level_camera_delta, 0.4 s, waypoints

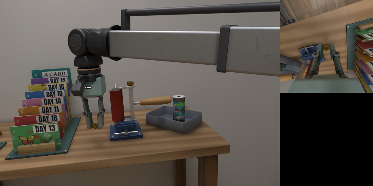R -142 230 616, 0 100 0, -100 0 9, 20. Camera 299, -1 24 97, 100 6 0

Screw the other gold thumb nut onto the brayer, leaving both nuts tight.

R509403511499440500480
